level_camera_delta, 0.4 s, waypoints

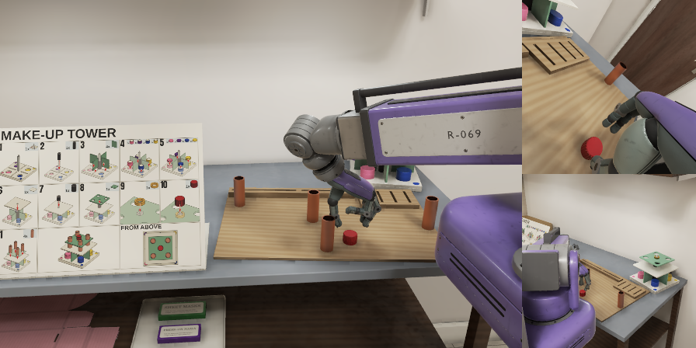R 192 475 853, 0 100 1, 99 -1 11, 43, tips 15 19 122, 24 76 123, 6 76 123, -9 31 79, -18 32 71. Base. Camera 538, 0 39 92, 100 1 0

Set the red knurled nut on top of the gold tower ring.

R500515500499500500501t500500500i500500500m500500500r500500500l500501500 B500500500
